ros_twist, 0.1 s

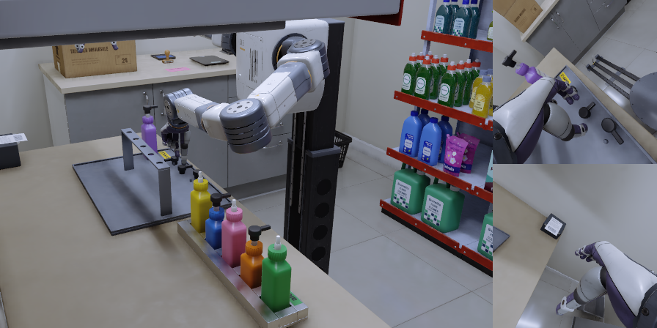R 492 -435 325, 0 0 -100, 100 0 0, 96, tips 15 -12 123, 21 106 124, 4 106 125, -13 107 122, -28 104 102. L 351 -2 65, 0 0 -100, 16 99 0, 48, tips 15 -15 125, 24 -78 125, 6 -78 125, -10 -40 66, -21 -39 60. Base. Camera 792 1346 640, -40 -83 -39, -90 43 1

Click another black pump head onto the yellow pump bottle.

right_twist: {linear: {x: 0.000, y: 0.000, z: 0.000}, angular: {x: 0.00, y: 0.00, z: 0.00}}
right_gripper: {position: 0.096}
right_thumb: {thumb_x: 0.000, thumb_y: 0.000, thumb_z: 0.000}
right_index: {index_x: 0.000, index_y: 0.000, index_z: 0.000}
right_middle: {middle_x: 0.000, middle_y: 0.000, middle_z: 0.000}
right_ring: {ring_x: 0.000, ring_y: 0.000, ring_z: 0.000}
right_little: {little_x: 0.000, little_y: 0.000, little_z: 0.000}
left_twist: {linear: {x: 0.000, y: 0.000, z: 0.000}, angular: {x: 0.00, y: 0.00, z: 0.00}}
left_gripper: {position: 0.048}
left_thumb: {thumb_x: 0.000, thumb_y: 0.000, thumb_z: 0.000}
left_index: {index_x: 0.000, index_y: 0.000, index_z: 0.000}
left_middle: {middle_x: 0.000, middle_y: 0.000, middle_z: 0.000}
left_ring: {ring_x: 0.000, ring_y: 0.000, ring_z: 0.000}
left_little: {little_x: 0.000, little_y: 0.000, little_z: 0.000}
cmd_vel: {linear: {x: 0.000, y: 0.000}, angular: {z: 0.00}}
